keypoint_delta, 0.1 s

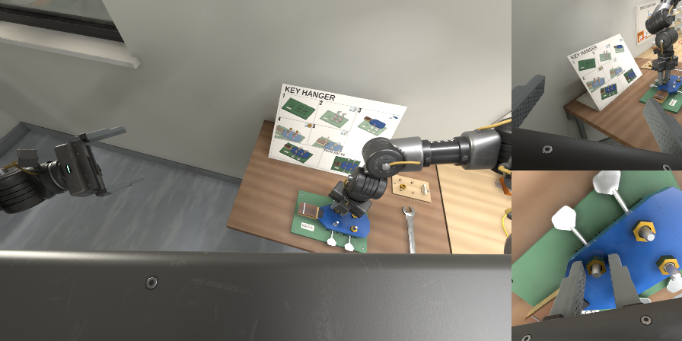R 289 684 236, 0 100 0, 74 0 -68, 27. L -292 388 266, 89 7 46, 40 39 -83, 110. Base. Camera 744, 0 87 50, 100 0 0

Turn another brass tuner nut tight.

R500500501488500478510500519 L500500500 B500500500
